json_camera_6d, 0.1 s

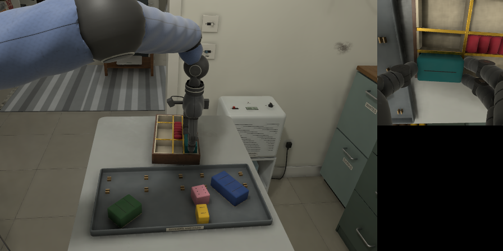R 7 45 1070, -6 85 53, -4 -53 85, 71, tips 0 -47 176, 15 46 178, -15 46 178. Base. Camera 677, 6 -85 -53
{"arm": {"position": [0.007, 0.045, 1.070], "rotation": [-0.997, -0.029, -0.064, -0.039, -0.530, 0.847], "gripper": 0.071, "thumb": [0.000, -0.047, 0.176], "index": [0.015, 0.046, 0.178], "middle": [-0.015, 0.046, 0.178]}, "base": [0.000, 0.000, 0.000]}

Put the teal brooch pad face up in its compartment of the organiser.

{"arm": {"position": [0.006, 0.055, 1.076], "rotation": [-0.998, -0.028, -0.064, -0.039, -0.530, 0.847], "gripper": 0.056, "thumb": [0.000, -0.037, 0.175], "index": [0.015, 0.038, 0.177], "middle": [-0.015, 0.038, 0.177]}, "base": [0.000, 0.000, 0.000]}
